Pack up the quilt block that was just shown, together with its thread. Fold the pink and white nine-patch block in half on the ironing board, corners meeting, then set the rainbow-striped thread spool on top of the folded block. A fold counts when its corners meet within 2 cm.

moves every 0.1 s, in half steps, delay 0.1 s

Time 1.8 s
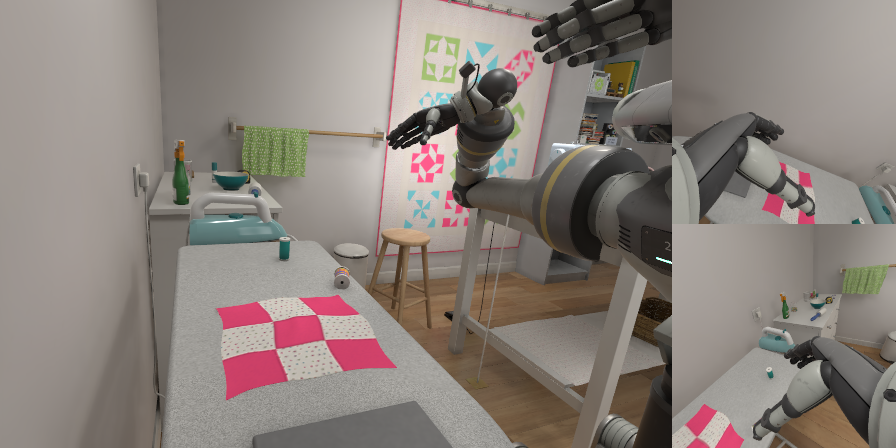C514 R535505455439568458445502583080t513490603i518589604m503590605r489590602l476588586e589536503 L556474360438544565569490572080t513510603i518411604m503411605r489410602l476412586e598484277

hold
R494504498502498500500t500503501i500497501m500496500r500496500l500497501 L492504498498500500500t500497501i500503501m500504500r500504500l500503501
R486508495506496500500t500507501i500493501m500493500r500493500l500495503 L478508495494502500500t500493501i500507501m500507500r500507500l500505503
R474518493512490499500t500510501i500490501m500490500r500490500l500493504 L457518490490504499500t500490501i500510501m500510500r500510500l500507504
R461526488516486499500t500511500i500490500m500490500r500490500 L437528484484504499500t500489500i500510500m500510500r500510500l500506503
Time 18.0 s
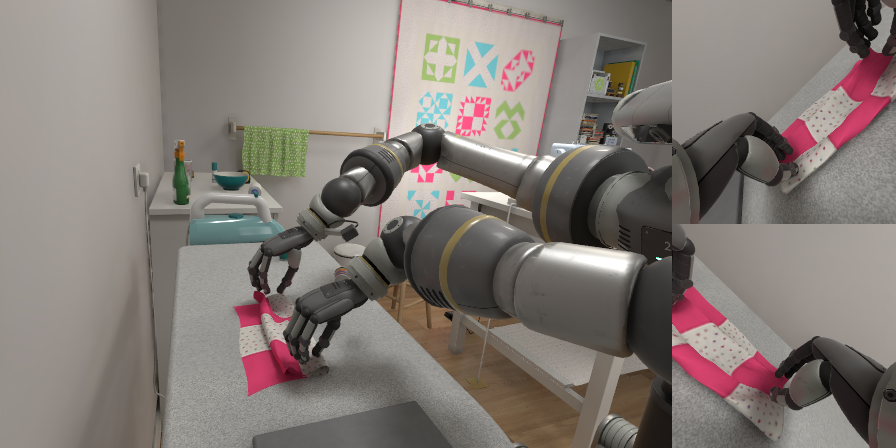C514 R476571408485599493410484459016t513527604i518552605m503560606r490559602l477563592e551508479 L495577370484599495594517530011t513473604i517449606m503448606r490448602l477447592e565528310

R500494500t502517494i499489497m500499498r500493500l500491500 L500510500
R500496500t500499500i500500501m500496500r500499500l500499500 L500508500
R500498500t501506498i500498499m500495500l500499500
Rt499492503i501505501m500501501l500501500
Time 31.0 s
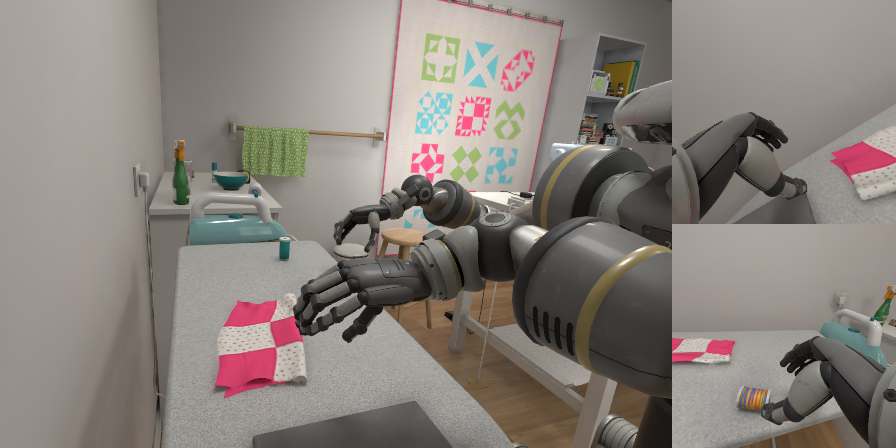C514 R512562453472578444404482523052t512507604i518572605m503572605r489572602l477575592e616559499 L496555348448586503582549530052t513493605i517429606m503428605r489428603l477426592e578532284

L410540541483506487500e452498577
L410540541485506487500e455500586
L414540541485506489500e461504590
L422544538486504491500e467510590
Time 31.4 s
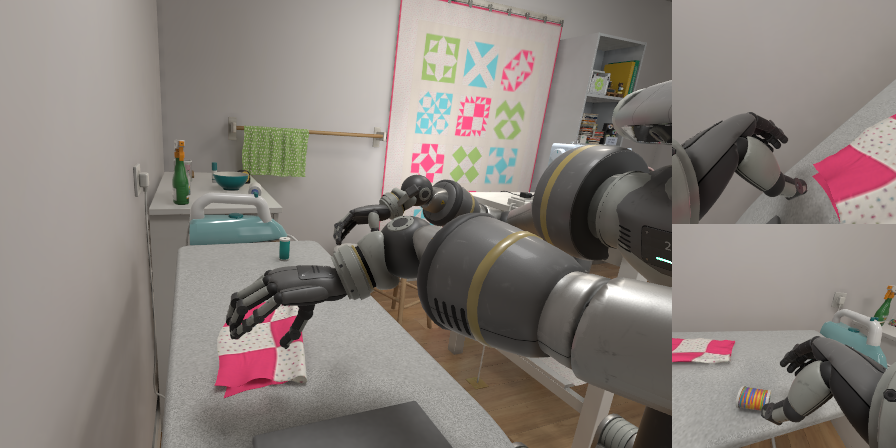C514 R512562453472578444404482523052t512507604i518572605m503572605r489572602l477575592e616559499 L477564357457590494588544521052t513493605i517429606m503428605r489428603l477426592e568531302

L444552527492502496500e480520569
L467556514498502498500
L486542505
R500500500 L496528502
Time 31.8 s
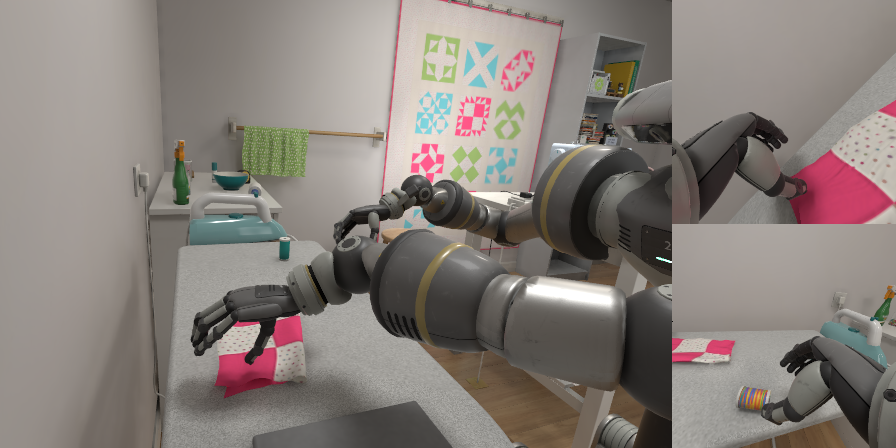C514 R512563453472578444404482523052t512507604i518572605m503572605r489572602l477575592e616559499 L469574361459591492589542518052t513493605i517429606m503428605r489428603l477426592e565536313

L500518500
L500512500
L502506500
L502504498
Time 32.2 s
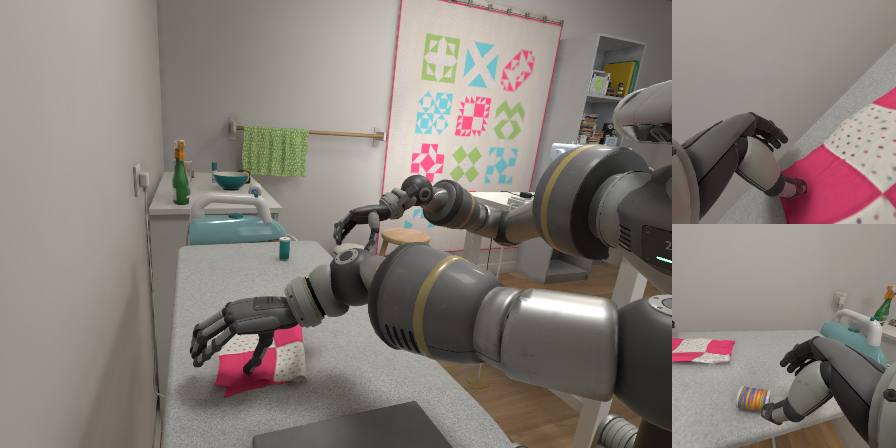C514 R512563453472578444404482523052t512507604i518572605m503572605r489572602l477575592e616559499 L469576361459591492589542518052t513493605i517429606m503428605r489428603l477426592e565538314

L506502496
L510502495t500502500
L512502495
L512500497t499504499
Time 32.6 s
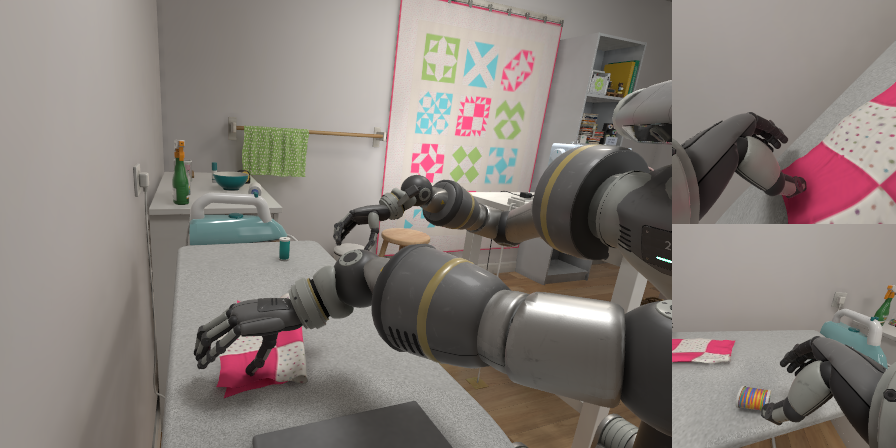C514 R512563453472578444404482523052t512507604i518572605m503572605r489572602l477575592e616559499 L471577360459591492589542518050t513491605i517429606m503428605r489428603l477426592e566538311

L506496498
L502490498
L502472498
L506456498t500499500e499470490
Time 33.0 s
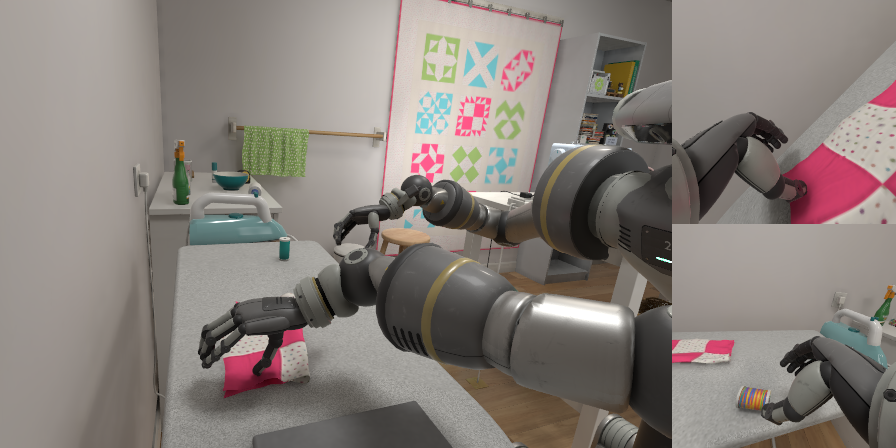C514 R512563453472578444404482523052t512507604i518572605m503572605r489572602l477575592e616559499 L472574360459591492589542518054t512495604i517429606m503428605r489428603l477426592e566537310

L523440491504498504500t500499501e506466468
L545434482510496509500e517474445
L568440470515494511500e528484423
L584452465517494513500t500499500e537494416
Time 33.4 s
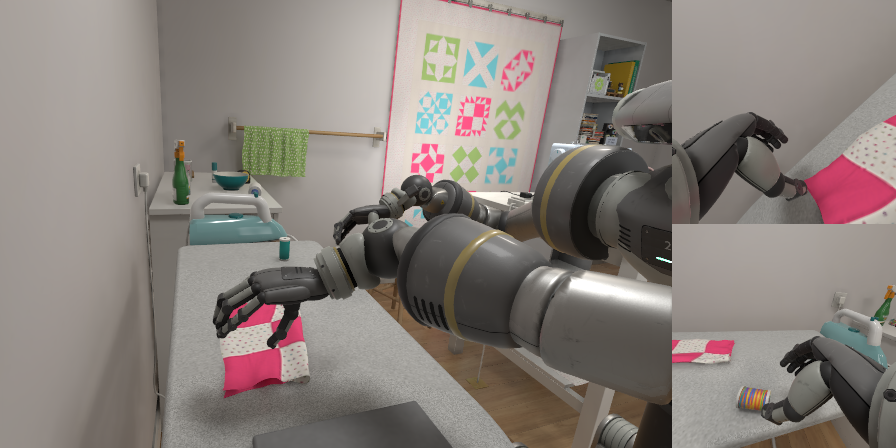C514 R512563453472578444404482523052t512507604i518572605m503572605r489572602l477575592e616559499 L481561356454589497586546523053t512494605i517429606m503428605r489428603l477426592e569531299

L592462463517494513500e543502416
L594464463517494513500e546504424
L590464465515494511500e546502434
L580468468514496509500e543502444
